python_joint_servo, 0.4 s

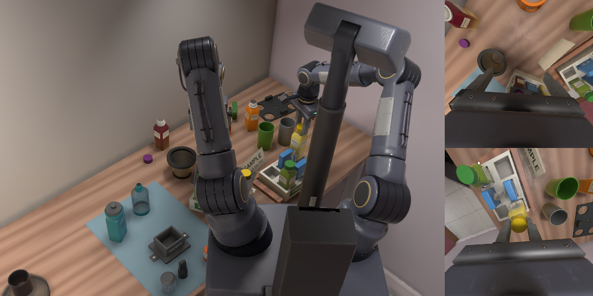R joints -4 54 21 81 -42 61 -75, 536 -60 948, 0 0 -100, 88 47 0, 33. L joints -6 37 -13 94 -16 49 6, 499 252 961, 0 0 -100, 0 -100 0, 110. Torso joints 577. Base. Camera -805 204 2092, 73 0 -68, 4 -100 4
right.servo_j([-0.077, 0.945, 0.368, 1.411, -0.732, 1.073, -1.303])
right.gripper.move(0.033)
left.servo_j([-0.104, 0.639, -0.235, 1.645, -0.279, 0.859, 0.098])
left.gripper.move(0.110)
torso.move(0.577)
base.move(0.000, 0.000, 0.000)

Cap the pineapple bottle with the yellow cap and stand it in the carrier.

right.servo_j([-0.071, 0.988, 0.346, 1.421, -0.755, 1.018, -1.289])
right.gripper.move(0.028)
base.move(0.000, 0.000, 0.001)
